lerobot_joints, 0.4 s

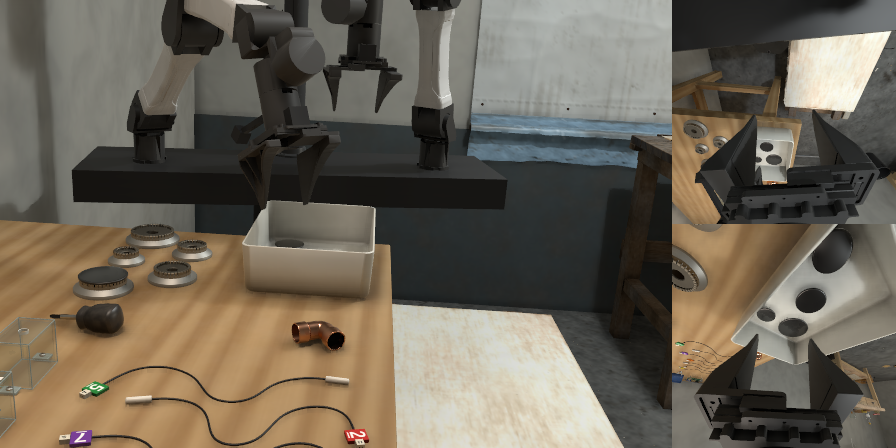R joints 29 49 53 52 91 2, 533 -42 106, 40 19 -90, -44 90 0, 68. L joints 41 8 88 83 90 42, 252 97 210, 2 -1 -100, -2 100 -1, 75. Camera 1573 -88 384, -95 11 -29, 11 99 5
{"right_j1.pos": 28.9, "right_j2.pos": 48.6, "right_j3.pos": 52.9, "right_j4.pos": 52.1, "right_j5.pos": 91.5, "right_j6.pos": 2.5, "right_grip.pos": 90, "left_j1.pos": 40.7, "left_j2.pos": 7.6, "left_j3.pos": 88.5, "left_j4.pos": 82.6, "left_j5.pos": 90.1, "left_j6.pos": 41.6, "left_grip.pos": 100}

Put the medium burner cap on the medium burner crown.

{"right_j1.pos": 31.7, "right_j2.pos": 52.5, "right_j3.pos": 51.3, "right_j4.pos": 51.9, "right_j5.pos": 86.4, "right_j6.pos": -7.5, "right_grip.pos": 90, "left_j1.pos": 40.7, "left_j2.pos": 7.6, "left_j3.pos": 88.5, "left_j4.pos": 82.6, "left_j5.pos": 90.1, "left_j6.pos": 41.6, "left_grip.pos": 100}
